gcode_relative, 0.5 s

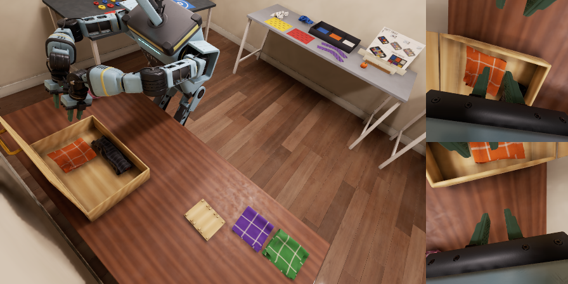R 630 -76 153, 31 8 -95, 95 0 31, 28. L 629 33 153, 32 -9 -94, -95 -1 -32, 28. Base. Camera 883 887 1005, -57 -30 -76, -64 75 19

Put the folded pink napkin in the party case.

M100 (base) -0.1 -16.2 0.0
